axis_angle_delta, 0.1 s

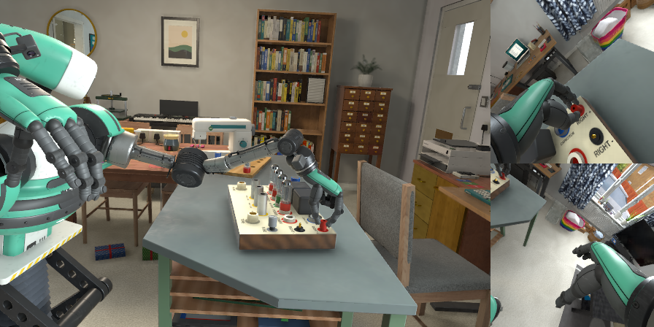R 343 -327 286, 1 0 -100, 100 0 1, 96, tips 15 -12 123, 21 106 124, 4 106 125, -13 107 122, -28 104 102. L 732 169 75, -2 -1 -100, -100 -5 2, 10, tips 16 -33 124, 24 -58 125, 6 -58 125, -9 -40 60, -21 -40 55. Base. Camera 643 -729 433, -13 96 -24, 99 15 5

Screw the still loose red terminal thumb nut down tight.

right position: 0.0 -0.1 0.0
left position: 0.1 0.0 0.2; rotation: -0.02 -0.02 -1.00 27.0; gripper: 0.0; thumb: 0.0 -1.6 -0.6; index: -0.2 0.8 -0.3; middle: -0.1 0.8 -0.3; ring: -0.1 0.0 -0.2; little: 0.0 0.0 -0.1
